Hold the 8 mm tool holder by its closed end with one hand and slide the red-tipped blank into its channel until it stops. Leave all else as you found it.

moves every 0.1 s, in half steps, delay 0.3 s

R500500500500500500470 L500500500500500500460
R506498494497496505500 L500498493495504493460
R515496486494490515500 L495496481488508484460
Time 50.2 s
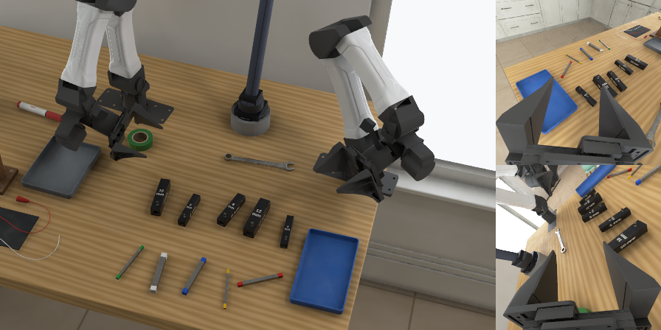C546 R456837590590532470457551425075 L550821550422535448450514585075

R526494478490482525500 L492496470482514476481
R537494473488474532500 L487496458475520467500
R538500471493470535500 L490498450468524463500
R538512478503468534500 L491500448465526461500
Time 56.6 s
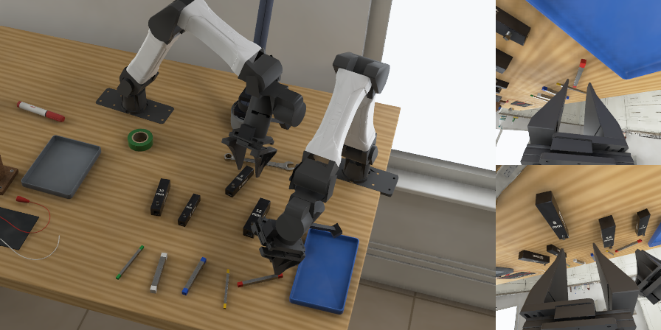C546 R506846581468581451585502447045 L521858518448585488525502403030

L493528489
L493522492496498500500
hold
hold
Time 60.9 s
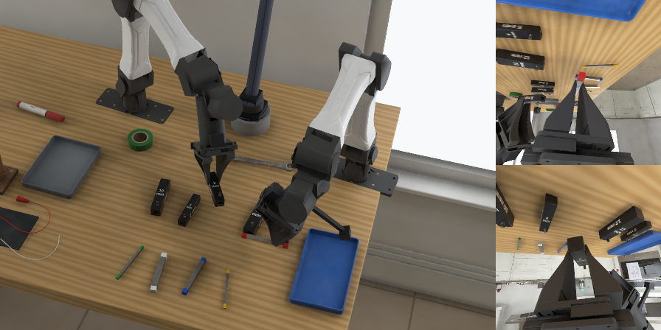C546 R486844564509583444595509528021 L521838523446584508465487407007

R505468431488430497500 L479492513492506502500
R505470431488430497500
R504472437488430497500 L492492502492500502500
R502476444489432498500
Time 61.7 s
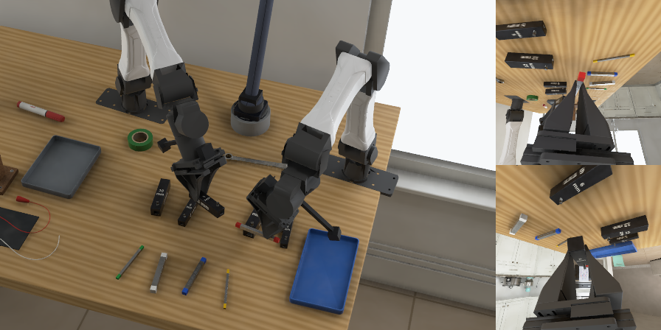C546 R480843552534583456567511573021 L518838527447584513454485412007

R540486470493468496500
R536484474
hold
hold
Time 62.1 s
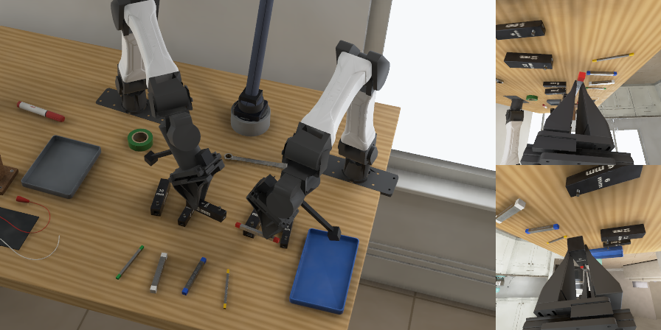C546 R481844548541584464551512585021 L517838526447584513454485412007

L497488498
L490488506496498507500
R523478481 L482488515500498512500
L478492522503496515500
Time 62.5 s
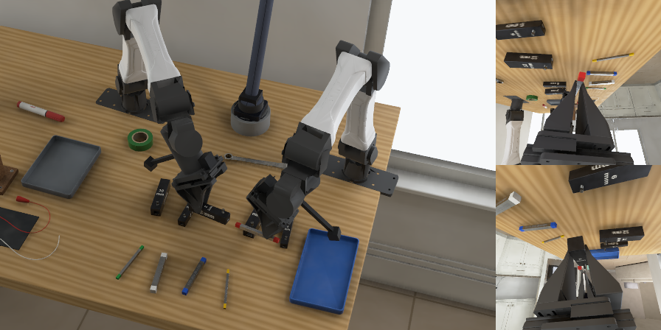C546 R482844547542584466547512587021 L517838526447584513454485412007

L473492526504496516500
L473490526504494516500
L475488520504496516500
hold
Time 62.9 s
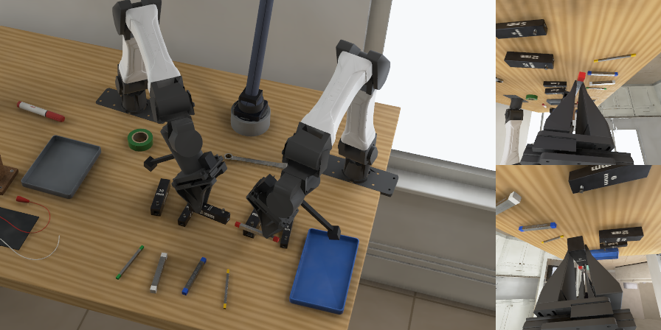C546 R482844547542584466547512587021 L517839528446583514456486411007

L482484508499498513500
hold
hold
L485490498491502504500
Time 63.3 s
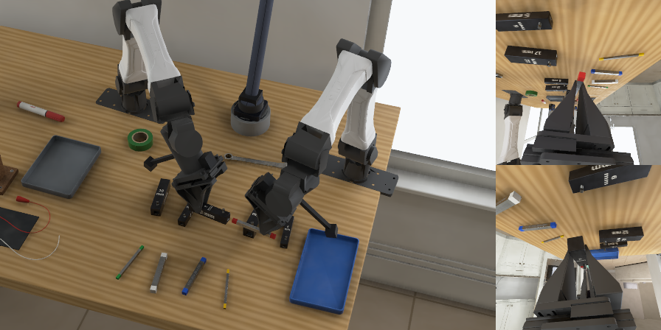C546 R482844547542584466547512587021 L516840530443581516458488410007

L484496491486506496500
L484498491485508494500
L486500492483508493500
L491498488485506494500
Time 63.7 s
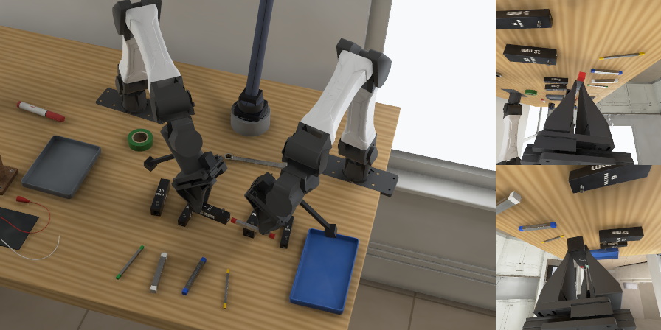C546 R482844547542584466547512587021 L515840531443580515458487410007

L492496486
L492496486488502497500
L492494486
hold
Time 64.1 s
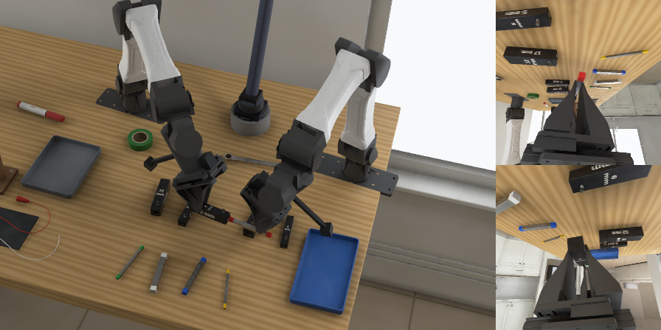C546 R482844547542584466547512587021 L514840532446583515455486412007

hold
L499496497495502497500
L504498505498502496500
L505498507500502496500
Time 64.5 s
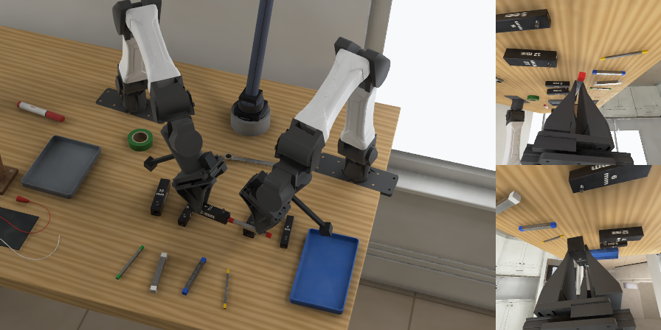C546 R482844547542584466547512587021 L514841531447584514454486412007

L504498509
hold
hold
L499496513503502499500
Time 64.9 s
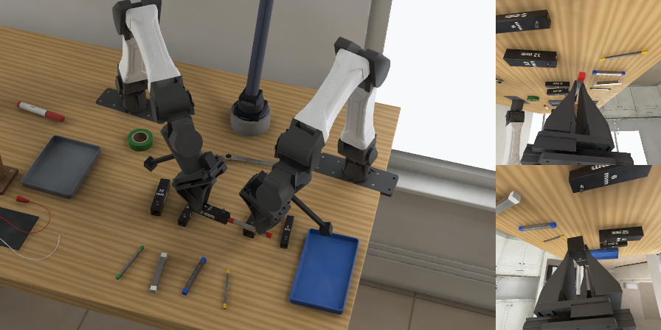C546 R482844547542584466547512587021 L514841532447584514454486412007

L496492519505504503500
L495492520
hold
hold
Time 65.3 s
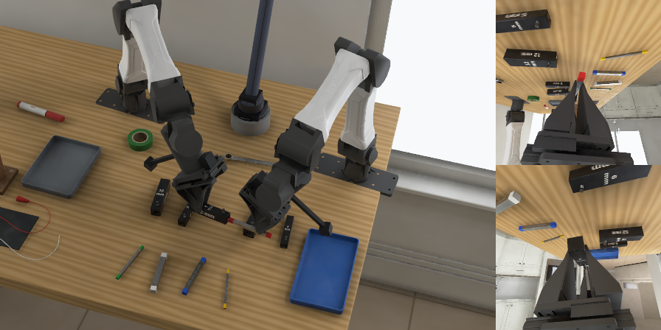C546 R482844547542584466547512587021 L514841532447584514454486412007

L494492518505504503500
hold
L494492518
hold
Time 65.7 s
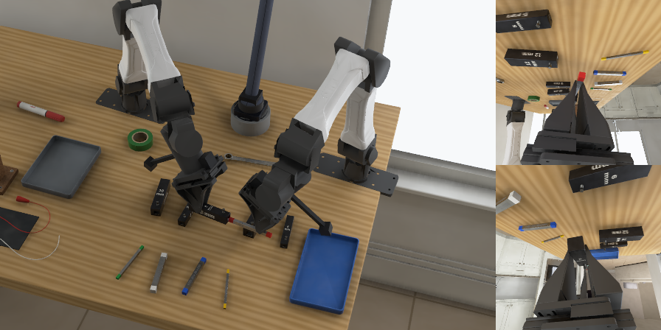C546 R482844547542584466547512587021 L514841532447584515454486412007

L490492513501504503500
L486492508498504503500
L486494508
L487494506496504502500
